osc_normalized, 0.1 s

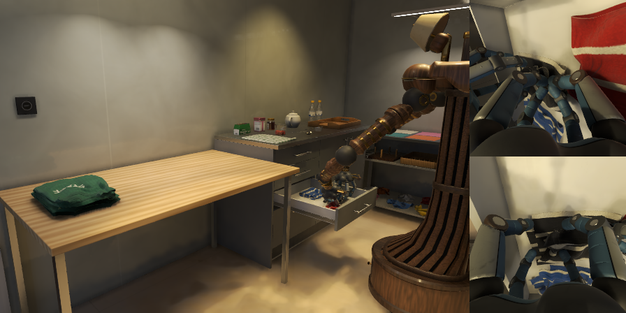R 586 -73 516, 0 0 -100, 70 71 0, 84, tips 0 -52 179, 51 0 179, 0 52 179, -52 0 179. L 574 52 509, 1 -69 -72, -71 50 -49, 6, tips 0 14 174, 13 1 173, -1 -12 172, -9 4 171. Base. Camera -448 2118 1319, 68 -70 -22, -72 -70 0

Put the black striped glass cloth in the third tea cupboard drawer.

[0.002, 0.004, 0.024, 0.000, 0.000, 0.000, 0.15, 0.000, 0.007, 0.000, -0.010, 0.000, 0.000, 0.000, -0.010, 0.000, 0.010, 0.000, 0.000, 0.000, 0.000, 0.000, 0.000, 0.000, 0.000, 1.00, 0.000, 0.000, 0.000, 0.000, 0.000, 0.000, 0.000, 0.000, 0.000, 0.000, 0.000, 0.000, 0.000, 0.000, 0.000]
